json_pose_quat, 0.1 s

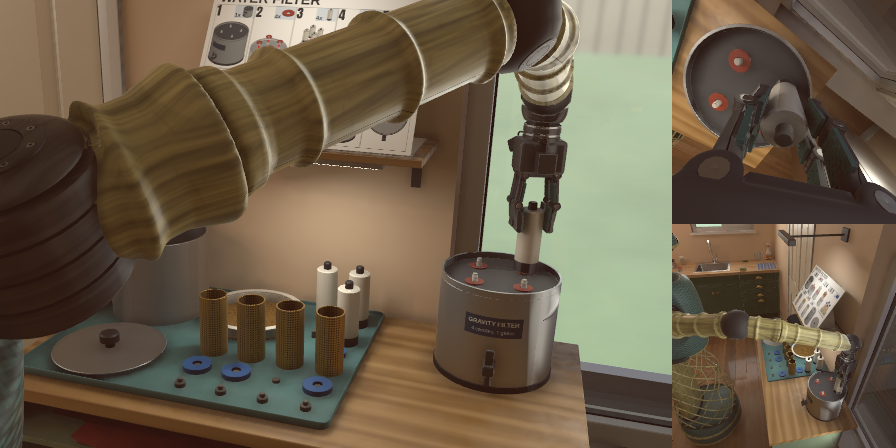R 963 -499 277, 0 0 -100, 40 -92 0, 41. Base. Camera -293 -593 631, 89 33 -30, 36 -93 3
{"arm": {"position": [0.963, -0.499, 0.277], "rotation": [0.000, -0.979, -0.203, 0.002], "gripper": 0.041}, "base": [0.000, 0.000, 0.000]}

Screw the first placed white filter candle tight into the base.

{"arm": {"position": [0.963, -0.498, 0.277], "gripper": 0.039}}
